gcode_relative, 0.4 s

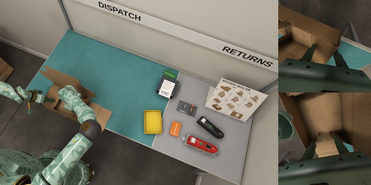R 490 -93 85, -1 2 -100, 100 -1 -1, 61. L 468 101 69, 34 -21 -92, -6 97 -25, 59. Base. Camera 278 -531 1235, 36 10 -93, 38 -92 5

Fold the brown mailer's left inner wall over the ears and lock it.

T1 G91 G1 X-0.3 Y-0.1 Z0.0 A0.0 B0.0 C0.0 S62.2
T2 G91 G1 X10.4 Y3.7 Z-14.6 A9.0 B-1.0 C-11.7 S44.5
